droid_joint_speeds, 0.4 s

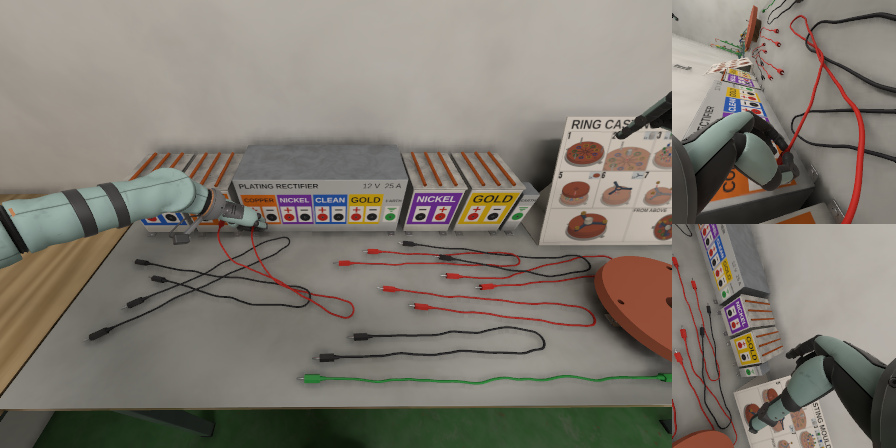R joints 113 111 -74 111 122 -87 28, 471 -410 343, 11 -27 -96, 93 36 0, 61, tips 13 -11 103, 13 89 104, 5 37 63. L joints 81 65 -80 85 130 -42 -67, 614 200 47, 41 0 -91, -1 100 0, 0, tips 15 -30 91, 16 -47 92, 5 -36 63. Torso joints 187. Base. Head 0 34. Camera 184 -1 507, 70 0 -72, 0 -100 0

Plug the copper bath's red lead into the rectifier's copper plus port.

[0.00, 0.00, 0.00, 0.00, 0.00, 0.00, 0.00, 0.25, 0.000, 0.000, 0.000, 0.000, 0.000, 0.000, 0.000, 0.000, 0.000, 0.00, 0.00, 0.00, 0.00, 0.00, 0.00, 0.00, 1.00, 0.008, -0.049, -0.034, 0.011, 0.044, -0.037, 0.000, 0.000, -0.007, 0.000, 0.000, 0.000, 0.000, 0.00, 0.00]
